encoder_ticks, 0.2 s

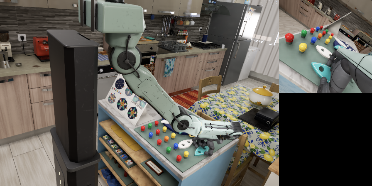R joints 22 39 45 32 -103 -113, 610 -108 12, -7 -1 -100, -9 100 0, 29, tips 22 23 129, 22 90 131, 8 52 89, -13 48 80. Torso joints 753. Base. Camera -307 -632 812, 55 72 -43, 82 -56 11
2293,2489,2558,2411,875,758,29,22,23,129,22,90,131,8,52,89,-13,48,80,753,0,0,2048

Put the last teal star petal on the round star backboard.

2293,2490,2556,2411,876,758,26,21,25,132,22,86,132,8,52,86,-13,48,77,753,0,0,2048
